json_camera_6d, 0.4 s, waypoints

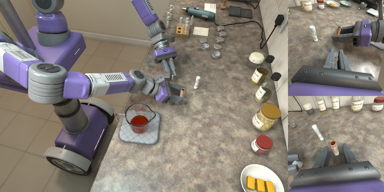R 161 -1 822, 88 24 41, 8 77 -63, 45. L 123 -94 872, 30 95 -10, -94 27 -19, 15. Camera 664, -3 -63 -77
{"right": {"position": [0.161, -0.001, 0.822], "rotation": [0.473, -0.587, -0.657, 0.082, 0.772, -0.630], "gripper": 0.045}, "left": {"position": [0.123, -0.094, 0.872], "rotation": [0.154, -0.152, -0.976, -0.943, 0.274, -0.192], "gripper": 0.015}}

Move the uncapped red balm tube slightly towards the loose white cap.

{"right": {"position": [0.161, -0.001, 0.822], "rotation": [0.472, -0.587, -0.658, 0.082, 0.772, -0.630], "gripper": 0.010}, "left": {"position": [0.123, -0.094, 0.872], "rotation": [0.155, -0.152, -0.976, -0.943, 0.273, -0.192], "gripper": 0.010}}
